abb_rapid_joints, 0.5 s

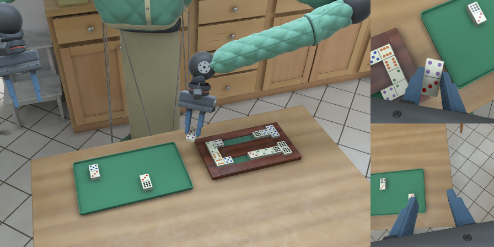R joints 52 49 -46 123 -122 85 30, 741 -189 1164, 48 26 -84, 48 -88 0, 47. L joints 75 64 -104 134 -143 64 68, 595 241 954, 47 -10 -88, -28 -96 -3, 27. Torso joints 810. Camera 1547 276 1809, -76 -5 -65, -7 100 1
T_ROB_R: MoveAbsJ [52.0,48.9,-45.7,123.4,-121.7,85.2,30.1], vmax, fine, tool0;
T_ROB_R: g_MoveTo 46.7;
T_ROB_L: MoveAbsJ [75.0,64.2,-104.2,134.5,-143.2,63.9,67.8], vmax, fine, tool0;
T_ROB_L: g_MoveTo 26.7;
Set_torso [810.4];

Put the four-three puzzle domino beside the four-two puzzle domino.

T_ROB_R: MoveAbsJ [52.0,48.9,-45.8,123.3,-121.8,85.2,30.1], vmax, fine, tool0;
T_ROB_L: MoveAbsJ [80.7,75.5,-110.1,133.2,-129.8,46.1,27.8], vmax, fine, tool0;
T_ROB_L: g_MoveTo 18.7;
